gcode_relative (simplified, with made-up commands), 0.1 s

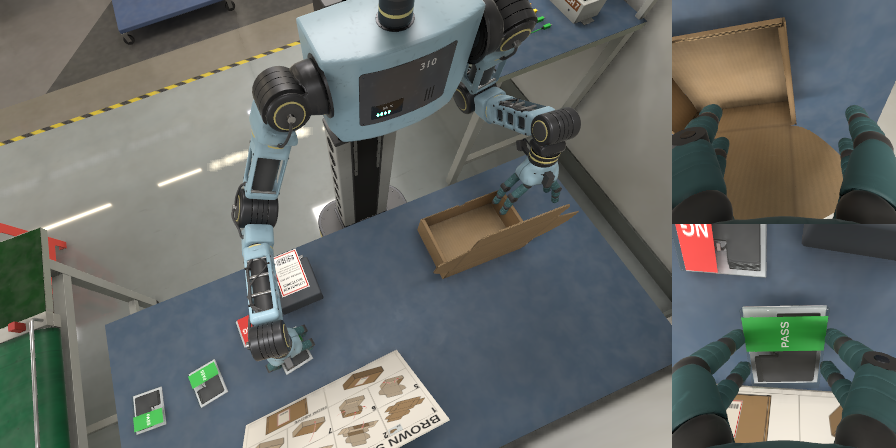R 437 -433 864, 1 -1 -100, -14 99 -1, 71, tips 19 -43 131, 19 45 131, -19 45 131, -19 -42 131. L 341 254 967, 27 -3 -96, 18 98 1, 112, tips 19 66 132, 19 -66 131, -19 -66 131, -19 66 131. Base. Camera 569 -292 1811, -39 9 -92, 38 92 -7

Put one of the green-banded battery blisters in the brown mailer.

T1 G91 G1 X-6.4 Y27.7 Z4.4 A-0.2 B0.0 C-0.5 S56.1
